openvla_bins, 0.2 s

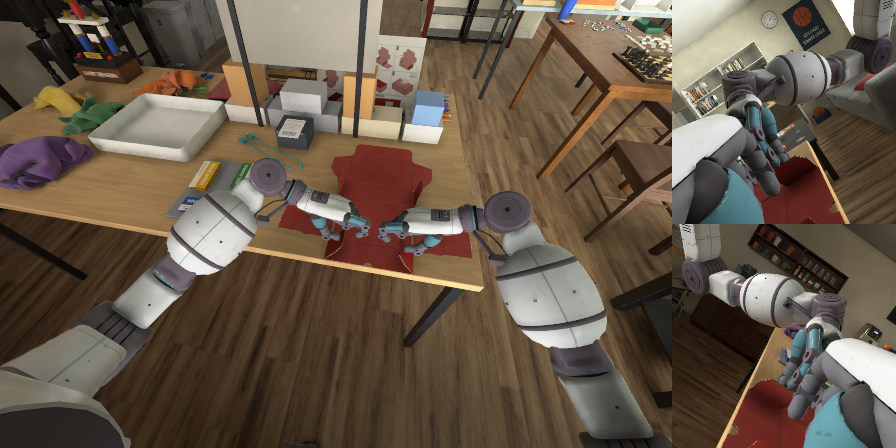R 152 52 676, -44 48 76, -88 -41 -25, 26, tips 24 26 134, 25 91 135, 8 55 93. L 35 34 689, 43 62 65, -88 13 46, 26, tips 24 -26 134, 25 -91 135, 8 -54 93. Base. Camera 629, 0 -61 -79

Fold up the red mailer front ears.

123 132 134 133 110 144 60 128 127 128 128 128 128 128 128 128 132 134 133 122 147 114 58 128 128 128 128 128 128 128 128 128 128 128 128
